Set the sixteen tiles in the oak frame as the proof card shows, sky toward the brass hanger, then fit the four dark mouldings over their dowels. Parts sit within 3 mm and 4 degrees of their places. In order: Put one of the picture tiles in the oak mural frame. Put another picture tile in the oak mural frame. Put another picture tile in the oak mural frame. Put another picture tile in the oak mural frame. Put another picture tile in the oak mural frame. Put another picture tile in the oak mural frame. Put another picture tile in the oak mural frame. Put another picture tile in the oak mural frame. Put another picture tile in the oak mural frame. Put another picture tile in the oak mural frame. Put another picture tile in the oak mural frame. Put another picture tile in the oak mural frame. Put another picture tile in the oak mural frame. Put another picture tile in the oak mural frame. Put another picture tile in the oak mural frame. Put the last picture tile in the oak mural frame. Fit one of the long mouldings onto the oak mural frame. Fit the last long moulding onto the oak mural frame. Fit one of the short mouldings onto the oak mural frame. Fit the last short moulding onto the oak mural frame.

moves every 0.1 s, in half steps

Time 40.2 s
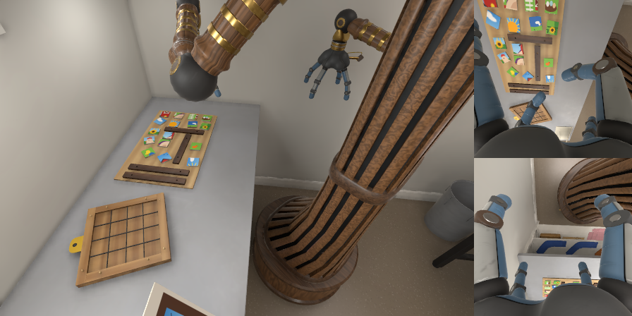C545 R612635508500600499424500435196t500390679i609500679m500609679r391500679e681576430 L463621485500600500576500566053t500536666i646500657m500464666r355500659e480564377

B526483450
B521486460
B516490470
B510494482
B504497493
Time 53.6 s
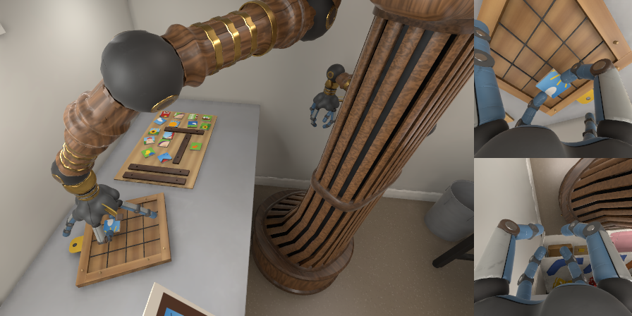C545 R622693517500600500417500444055t500461679i536500679m500536679r464500679e680634433 L399684346501600501526500403045t500533663i637500665m500468663r364500666e471541329

Rt500502500i499500500m500499500r501500500 L459518431497492502500e499552506
Rt500502500i498500499m500498499r502500499 L475514458e501540504
Rt500502500i499500499m500499499r501500499 L491506482498498501500e498522504
Rt500502499i498500499m500498499r502500499 L499502496e496508505
Rt500501500i502500501m500502501r498500501
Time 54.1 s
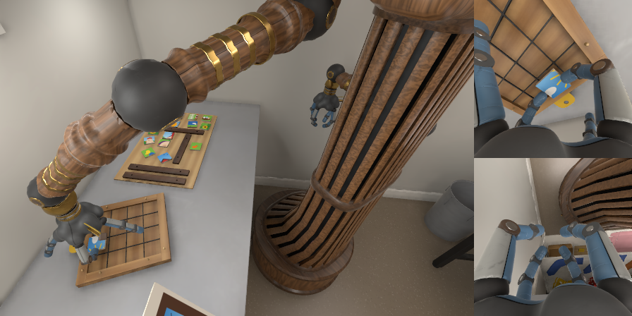C545 R622692517500600500417500444051t500463678i532500678m500533678r467500678e680634433 L392687336501600500530500404045t500533663i637500665m500468663r364500666e471549330

Rt500501500i499500500m500499500r501500500
L503498500498500501500
hold
Rt500501500
hold
Rt500501501i503500501m500503501r497500501
R501500502t500501500i499500500m500499500r501500500
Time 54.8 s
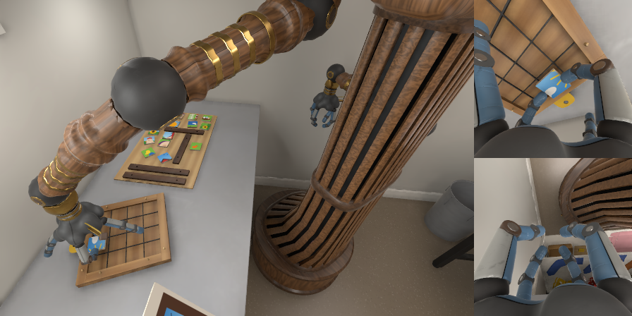C545 R622692517500600500417500444049t500465679i533500678m500533678r467500678e680633433 L392687335500600500530500405045t500533663i637500665m500468663r364500666e471548330

R502500503t500501500i502500501m500502501r498500501 L500496503
hold
hold
L503498500
Ri501500500m500501500r499500500
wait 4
L503506500503500500500
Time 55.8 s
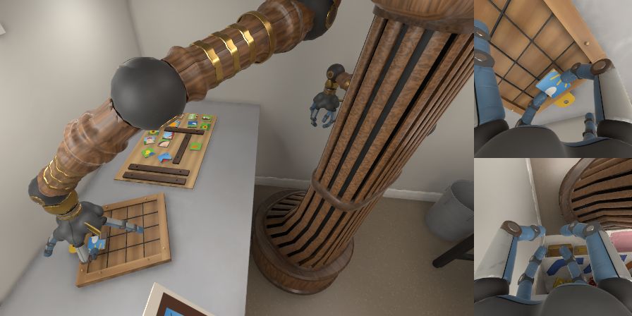C545 R622692518500600500417500444050t500465678i535500679m500535679r465500679e680634433 L392687336500600500530500404045t500533663i637500665m500468663r364500666e471548330

L504516499
L506518498500498500500
L503514500
L501510502
L501506502
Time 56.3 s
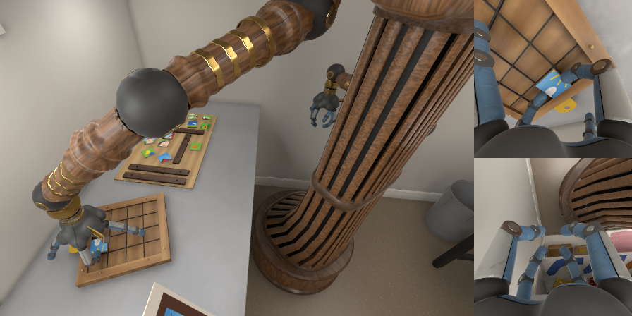C545 R622692518500600500417500444050t500465678i535500679m500535679r465500679e680634433 L393692336500600501530501405045t500533663i637500665m500468663r364500666e471553331

L500502500
L502502499
hold
hold
hold
L501496502t500499500m500501499
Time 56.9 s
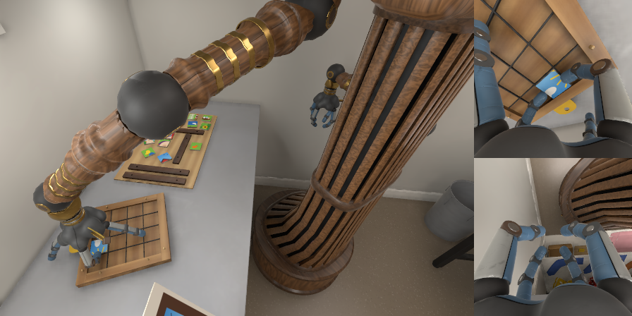C545 R622692518500600500417500444050t500465678i535500679m500535679r465500679e680634433 L392693335500600500530500405045t500533663i637500665m500468663r364500666e471554331

L501494502t500499500m500501500
L501494502t500501501m500499500
L503492500m500498501
L503488500t500502502i502500499m500496504r498500499
L503484500t500502502i505500496m500496503r494500496
